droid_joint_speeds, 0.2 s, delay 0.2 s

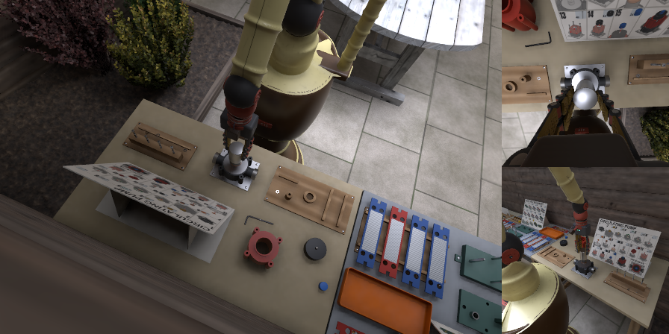R joints 4 -5 39 114 0 31 -4, 425 -24 966, 0 0 -100, 0 -100 0, 47. Torso joints 260. Base. Camera 827 124 1756, -41 -9 -91, -39 92 8

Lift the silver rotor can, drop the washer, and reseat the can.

[-0.01, 0.03, 0.03, 0.00, 0.00, -0.05, 0.01, 0.71, 0.000, 0.000, 0.000, 0.00]
